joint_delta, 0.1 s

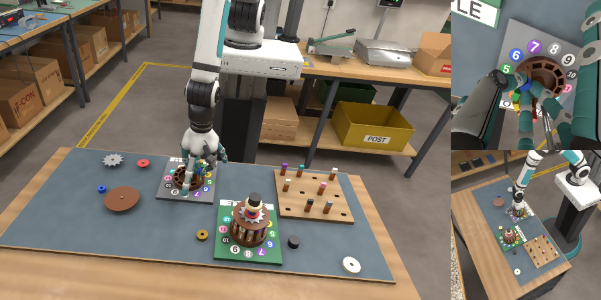R joints 12 38 121 0 21 111, 484 -88 87, 0 0 -100, -54 -84 0, 8, tips 0 -12 147, 100 -32 140, 7 9 148, -7 10 147, -89 -29 145. Torso joints 819. Base. Camera 1102 -19 639, -80 0 -60, -6 99 8

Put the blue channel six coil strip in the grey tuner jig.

R500503499500499500501t500500499i501500500m500501500r500501500l500500500 B500500500
